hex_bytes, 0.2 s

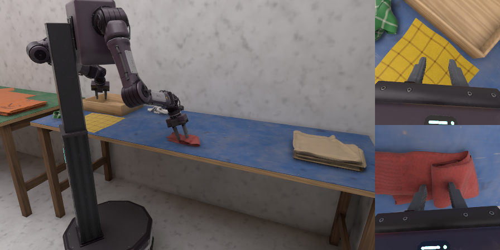R -25 548 1298, 31 94 -11, 89 -33 -32, 41. L -577 420 1673, -17 88 44, 97 8 21, 43. Base. Camera 576, 0 35 94, 100 0 0

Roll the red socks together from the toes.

7FC82C8097397F87FCA9A8008008008008008009BC800800800
